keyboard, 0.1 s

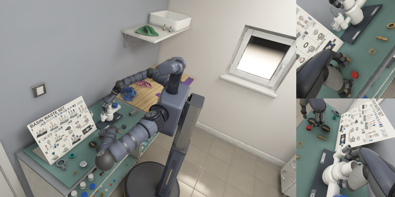R -183 980 1189, 0 100 0, -75 0 -67, 45, tips 14 16 124, 24 77 125, 6 76 125, -10 41 57, -22 41 52. L -156 1057 921, 0 100 0, 61 0 -79, 39, tips 15 -20 124, 24 -74 125, 6 -74 126, -10 -40 66, -21 -39 59. Base. Camera 1131, 8 57 82, 99 -14 0

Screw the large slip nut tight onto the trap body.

R> f1 e5 x15
